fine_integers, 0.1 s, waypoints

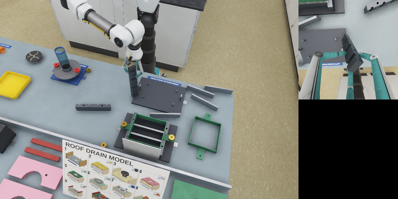R 504 63 990, 1 1 -100, -55 -84 -1, 15, tips 0 -14 195, 5 13 197, -3 13 196. Base. Camera 1220 306 1861, -55 -12 -83, -27 96 5
50369,6304,98980,-30012,8902,-156,1488,0,-1417,19540,450,1308,19653,-283,1322,19610,0,0,0

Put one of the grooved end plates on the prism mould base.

50520,9462,97980,-31228,3846,22,2249,0,1074,18705,-1830,-1096,18217,1828,-1119,18181,22,-67,-4
